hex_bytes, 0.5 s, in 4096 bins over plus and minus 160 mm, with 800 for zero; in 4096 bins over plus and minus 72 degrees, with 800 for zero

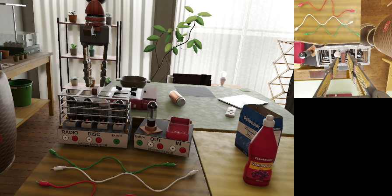R -160 213 821, 0 100 0, -100 0 4, 32. Base. Camera 445, 2 31 95, 100 -6 0

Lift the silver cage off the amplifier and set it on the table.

7FF7FA8FB800800800C2B800800800
